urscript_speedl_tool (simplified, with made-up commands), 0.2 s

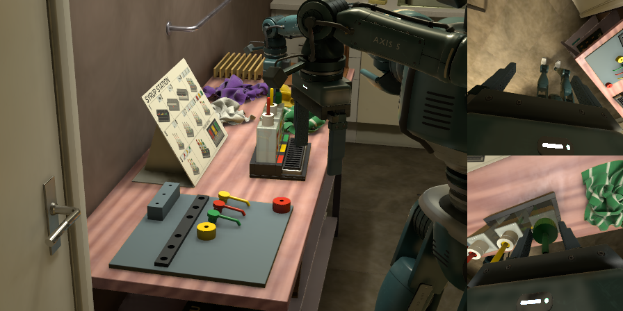R 122 709 2146, 0 100 0, 25 0 97, 53. L 129 446 1077, 0 100 0, -33 0 95, 110. Base. Camera 884, 0 39 92, 100 0 0

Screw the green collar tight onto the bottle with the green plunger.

right: speedl(in_tool([0.004, 0.002, 0.002, -0.01, 0.01, -2.06]), a=5)
right: rq_move(133)
left: speedl(in_tool([0.000, 0.000, 0.000, 0.00, 0.00, 0.00]), a=5)
left: rq_move(0)
set_base([0.000, 0.000, 0.00])
